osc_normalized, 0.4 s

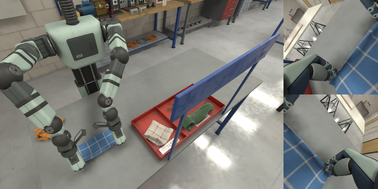R 546 -262 25, -25 0 -97, 97 -2 -25, 0, tips 12 34 105, 19 41 105, 4 42 106, -10 38 103. L 546 -65 23, -26 0 -97, -97 2 26, 0, tips 13 -33 106, 18 -43 106, 5 -43 106, -10 -38 102. Base. Camera 922 -155 770, -58 39 -72, 57 82 -1

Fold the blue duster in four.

[0.004, 0.002, -0.002, 0.003, 0.005, 0.001, 1.00, 0.000, 0.000, 0.000, 0.000, 0.000, 0.000, 0.000, 0.000, 0.000, 0.000, 0.000, 0.000, -0.001, -0.002, -0.002, 0.002, 0.004, -0.002, 1.00, 0.000, 0.000, 0.000, 0.000, 0.000, 0.000, 0.000, 0.000, 0.000, 0.000, 0.000, 0.000, 0.000, 0.000, 0.000]
